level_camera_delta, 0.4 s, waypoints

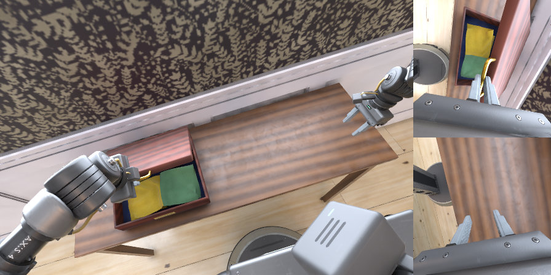R 415 748 431, -30 95 -8, -25 0 97, 49. L -300 593 212, -7 96 27, -27 -28 92, 9. Base. Camera 883, -13 86 49, 99 15 0

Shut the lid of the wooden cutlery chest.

R499500500 L507541472486501497495 B500500500
